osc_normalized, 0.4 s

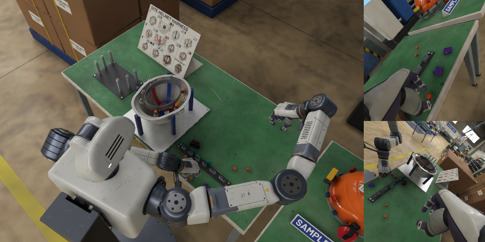R 600 -400 1094, 0 0 -100, 17 99 0, 11, tips 15 28 125, 16 65 125, 6 44 74, -10 41 66, -22 39 59. L 354 -138 787, 0 0 -100, -71 71 0, 11, tips 15 -29 124, 15 -66 125, 6 -44 75, -10 -40 66, -22 -39 59. Base. Camera -177 -377 2113, 50 27 -83, 47 -88 0

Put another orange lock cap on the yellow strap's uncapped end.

[0.000, 0.000, 0.000, 0.000, 0.000, 0.000, 0.76, 0.000, 0.000, 0.000, 0.000, 0.000, 0.000, 0.000, 0.000, 0.000, 0.000, 0.000, 0.000, 0.000, 0.000, 0.000, -0.001, 0.001, -0.049, 0.000, 0.000, 0.000, 0.92, 0.001, -0.030, 0.000, 0.002, 0.032, 0.001, 0.000, 0.000, 0.000, 0.000, 0.000, 0.000, 0.000, 0.000, 0.000, 0.000, 0.000, 0.000]
